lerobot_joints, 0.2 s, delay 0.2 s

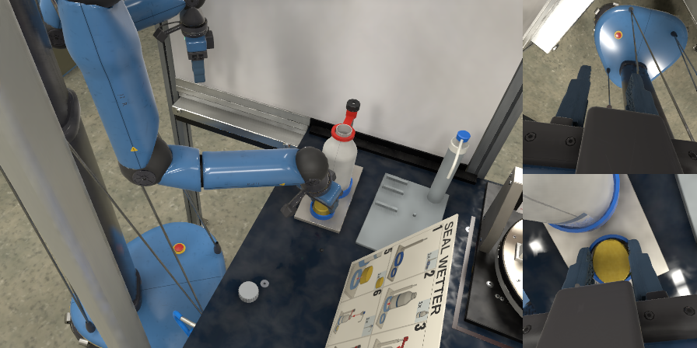R joints 5 -5 92 18 -69 -47, 476 -184 43, 33 26 -91, 63 -78 0, 41. L joints 0 -34 141 0 -107 0, 225 215 173, 0 0 -100, 0 -100 0, 42. Torso joints 818. Base. Camera 168 -837 915, 15 65 -74, 98 -20 2
{"right_j1.pos": 4.8, "right_j2.pos": -4.6, "right_j3.pos": 91.8, "right_j4.pos": 18.0, "right_j5.pos": -69.4, "right_j6.pos": -47.4, "right_grip.pos": 43, "left_j1.pos": -0.2, "left_j2.pos": -33.6, "left_j3.pos": 140.6, "left_j4.pos": 0.0, "left_j5.pos": -107.0, "left_j6.pos": 0.3, "left_grip.pos": 45, "t1.pos": 817.6, "forward.pos": 0.0, "left.pos": 0.0, "turn_left.pos": 0.0}

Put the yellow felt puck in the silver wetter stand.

{"right_j1.pos": 4.7, "right_j2.pos": -4.3, "right_j3.pos": 91.5, "right_j4.pos": 17.9, "right_j5.pos": -69.8, "right_j6.pos": -47.2, "right_grip.pos": 61, "left_j1.pos": -0.1, "left_j2.pos": -33.5, "left_j3.pos": 140.6, "left_j4.pos": 0.0, "left_j5.pos": -107.1, "left_j6.pos": 0.2, "left_grip.pos": 45, "t1.pos": 817.4, "forward.pos": 0.1, "left.pos": 0.0, "turn_left.pos": 0.0}
